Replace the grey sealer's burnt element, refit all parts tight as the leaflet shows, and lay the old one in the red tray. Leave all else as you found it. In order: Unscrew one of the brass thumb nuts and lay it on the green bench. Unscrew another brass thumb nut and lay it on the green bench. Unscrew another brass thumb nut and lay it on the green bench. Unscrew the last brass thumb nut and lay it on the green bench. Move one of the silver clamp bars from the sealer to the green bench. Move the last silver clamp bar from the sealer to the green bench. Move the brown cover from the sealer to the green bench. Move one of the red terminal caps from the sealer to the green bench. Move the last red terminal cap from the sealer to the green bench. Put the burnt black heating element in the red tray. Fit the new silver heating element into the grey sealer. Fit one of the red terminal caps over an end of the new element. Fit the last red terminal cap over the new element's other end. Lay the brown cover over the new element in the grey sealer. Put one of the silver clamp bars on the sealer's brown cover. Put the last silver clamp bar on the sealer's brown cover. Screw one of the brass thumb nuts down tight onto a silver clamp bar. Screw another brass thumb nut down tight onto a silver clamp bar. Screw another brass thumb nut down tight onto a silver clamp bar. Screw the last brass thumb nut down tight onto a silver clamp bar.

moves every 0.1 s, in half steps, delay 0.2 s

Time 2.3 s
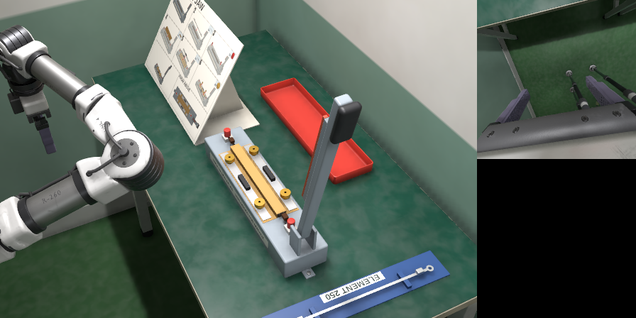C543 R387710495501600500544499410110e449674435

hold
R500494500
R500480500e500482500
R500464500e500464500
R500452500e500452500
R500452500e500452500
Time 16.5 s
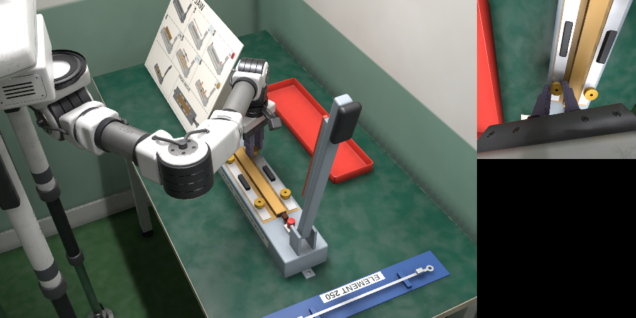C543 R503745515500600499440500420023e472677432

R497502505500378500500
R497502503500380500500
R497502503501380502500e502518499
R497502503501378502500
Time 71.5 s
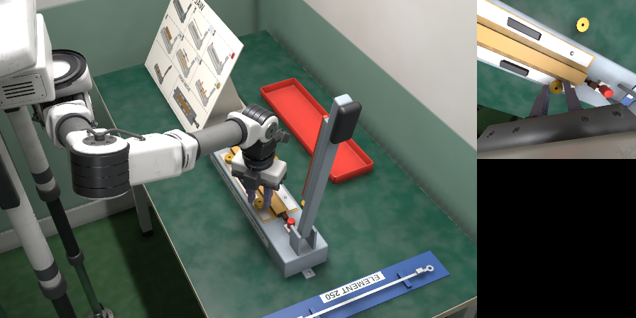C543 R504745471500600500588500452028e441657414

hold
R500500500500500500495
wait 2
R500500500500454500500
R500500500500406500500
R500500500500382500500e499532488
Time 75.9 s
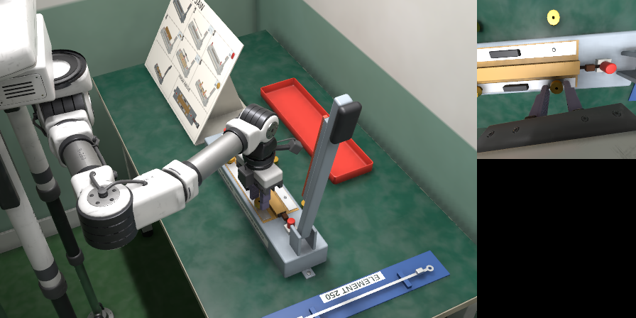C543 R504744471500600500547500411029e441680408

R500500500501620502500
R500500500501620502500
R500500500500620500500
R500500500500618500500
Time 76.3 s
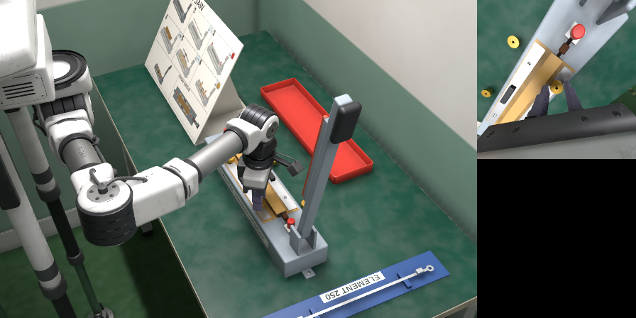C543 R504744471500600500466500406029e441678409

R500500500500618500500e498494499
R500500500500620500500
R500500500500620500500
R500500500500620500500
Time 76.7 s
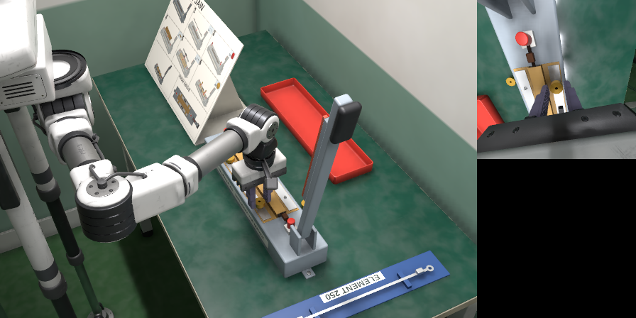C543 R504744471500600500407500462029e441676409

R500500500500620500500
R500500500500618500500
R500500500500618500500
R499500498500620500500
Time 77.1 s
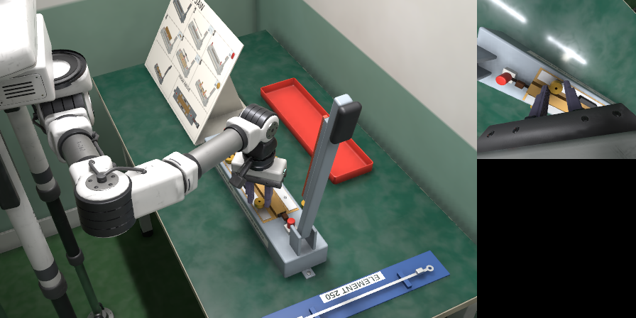C543 R504744471500600500410500544029e441673409

R500500500500620500500
R500500500500620500500e498490501
R500500500500618500500
R500500500500618500500
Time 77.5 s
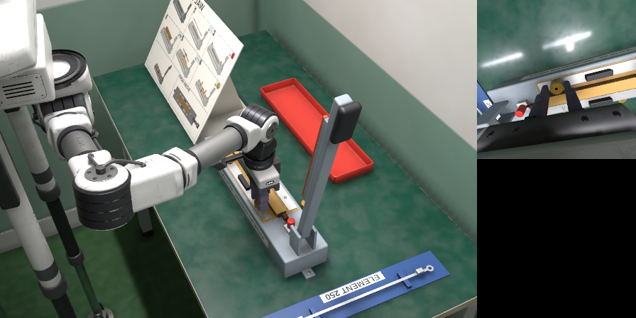C543 R504744471500600500472500596029e441670410

R500500500500620500500
R500500500500620500500
R500498500500620500500
R500498500502618499500
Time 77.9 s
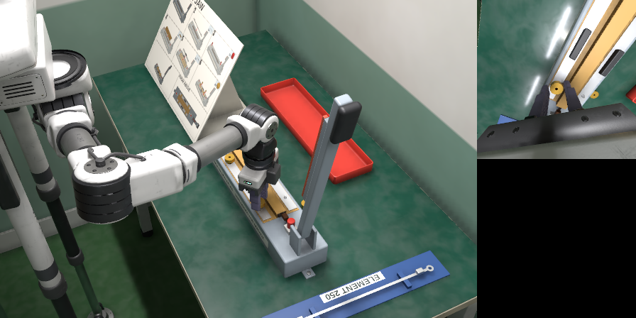C543 R504744471500600500553500585029e441667411

R499500498500618500500
R499500498500620500500
R500500500501620502500e502480508
R501500502502612499489
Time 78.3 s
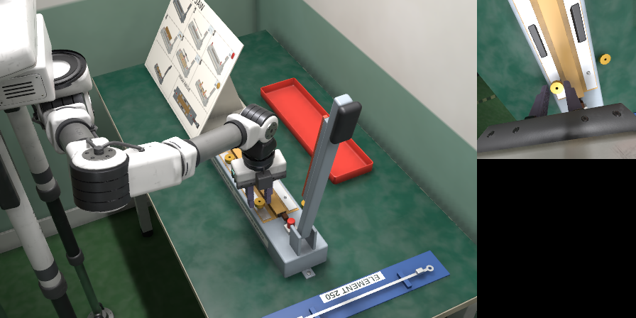C543 R504744471500600500598500518029e441662412

R500500500500578500500
R500500500500540500500
R500500500500514500500
hold
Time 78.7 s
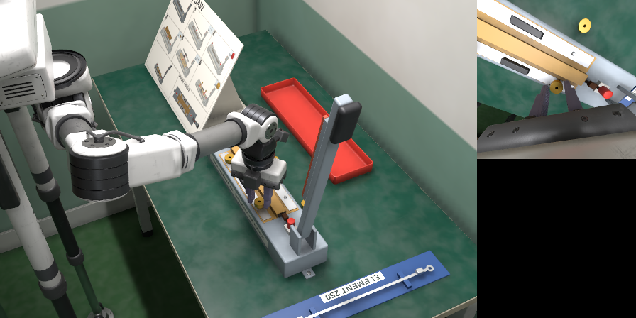C543 R504744471500600500589500454029e441658414

hold
R500500500500500500500
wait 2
R500500500500456500500
R500500500500412500500
R500500500500390500500
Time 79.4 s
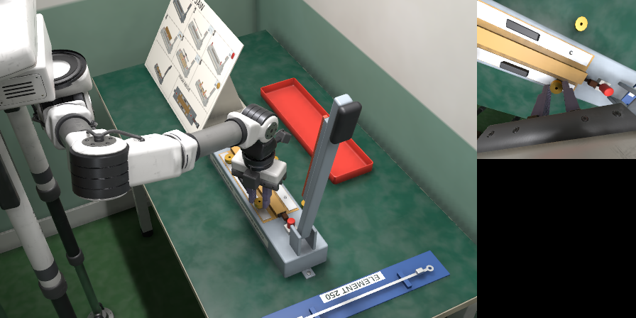C543 R504744471500600500587500451024e441658414

R500500500500388500500e499528490
R500500500500388500500
R500500500500388500500
R498500501500388500500
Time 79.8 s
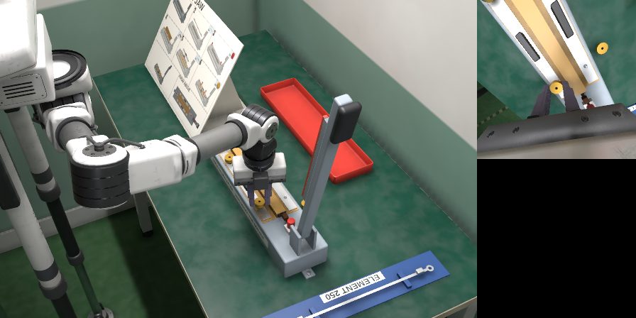C543 R504744471500600500599500517024e441662412

R498500501500388500500
R498500501500388500500
R498500501499388498500
R498500501499388498500e498522494
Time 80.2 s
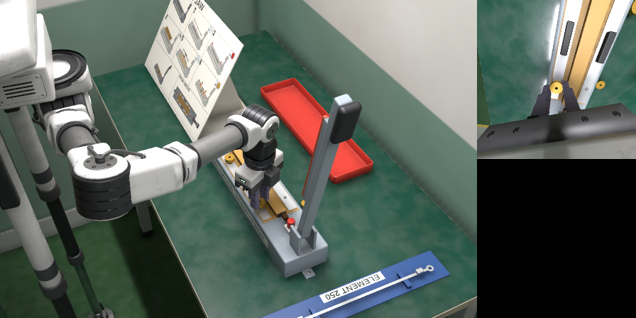C543 R505744471500600500558500582024e441666411

R498500501500386500500
R498500501500386500500
R498500501500388500500
R498500501500388500500
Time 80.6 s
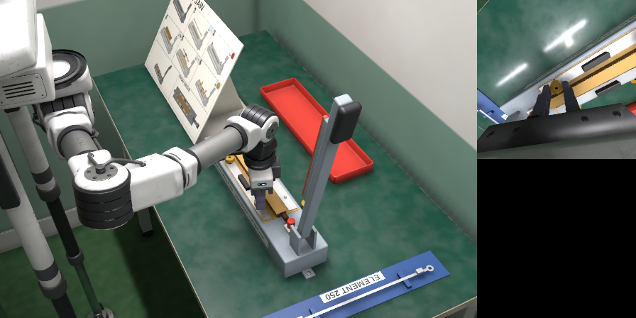C543 R505744471500600500483500599024e441670410

R498500501500388500500
R498500501500388500500
R499500498499388498500
R499500498499388498500
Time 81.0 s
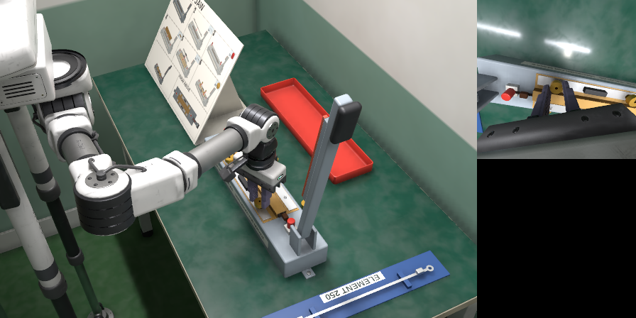C543 R505744471500600500418500557024e441673410

R499500498499388498500e499518498
R500500500499388498500
R500500500499386498500
R500500500499386498500
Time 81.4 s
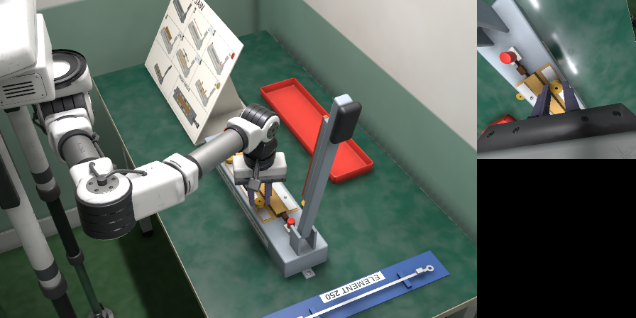C543 R504744471499600500402499483024e441675409

R500500500501388498500
R500500500501388498500
R500498500500388500500
R500498500498388501500
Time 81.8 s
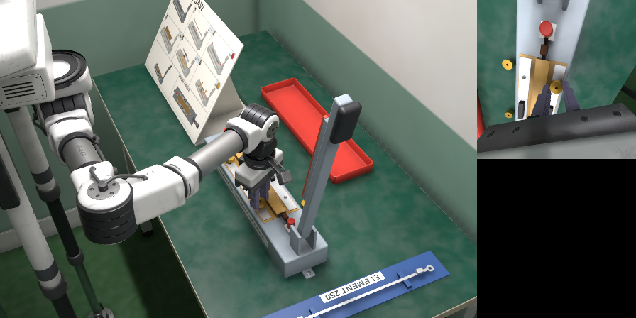C543 R504744471500600500443500418024e441677409

R500498500500388500500
R500498500500388500500
R500498500500394500500
R502498501500430500500
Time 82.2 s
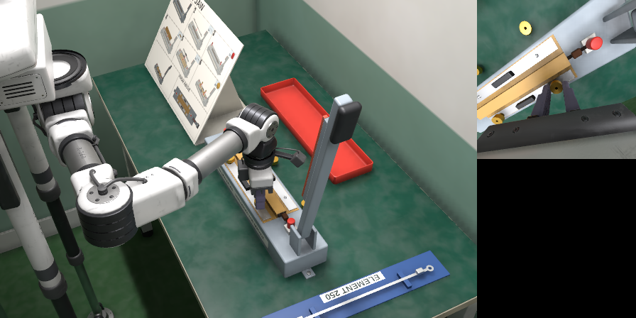C543 R504744471500600500518500402024e441679409

hold
hold
R500500500
R500498500
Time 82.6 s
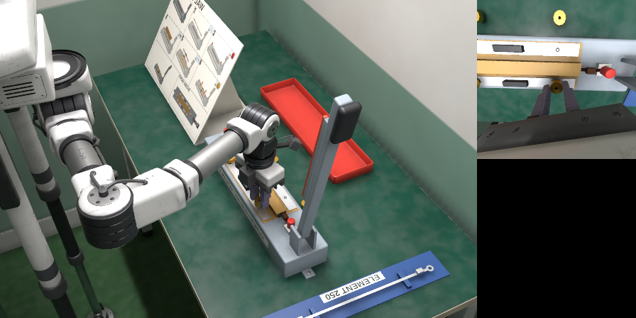C543 R505744471499600500563500423024e441680409

R500490500500504500500e500502500
R498478501500516500500
R493470498500550500500
R485466492500584500500
R473474485500602500500
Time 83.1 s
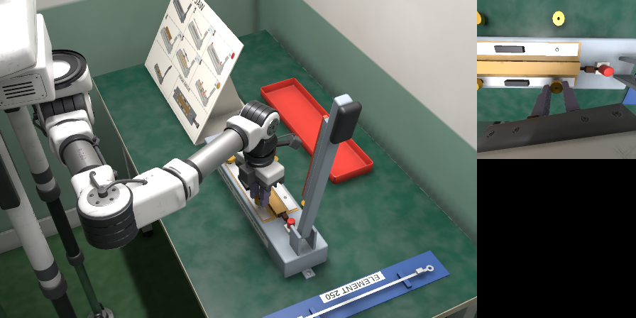C543 R504741471500600500560500420024e441679409

R462488477500608500500
R458504477500610500500
R461514480501612502500
R470526483501612502500
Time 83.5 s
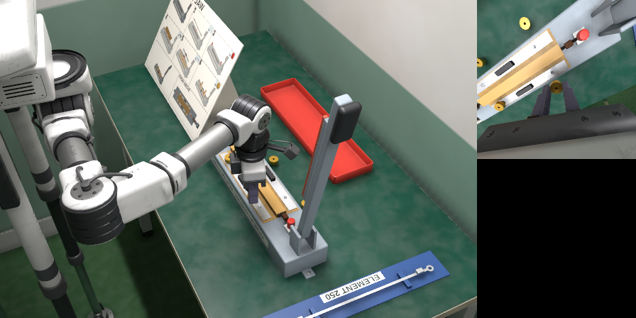C543 R499737469500600500499500400024e435674407

R480534487500610500500
R488544493500610500500
R493552498500610500500
R498558501500612500500
